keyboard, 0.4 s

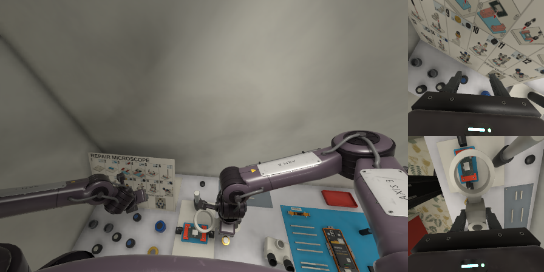R 79 649 136, 0 100 -1, 15 1 99, 44. L -295 681 233, -12 94 32, 94 1 34, 66. Base. Head 5 48. Camera 837, 0 74 67, 100 0 0

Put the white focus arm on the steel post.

R> a34 r33 w22 i5 q32 l2 x10
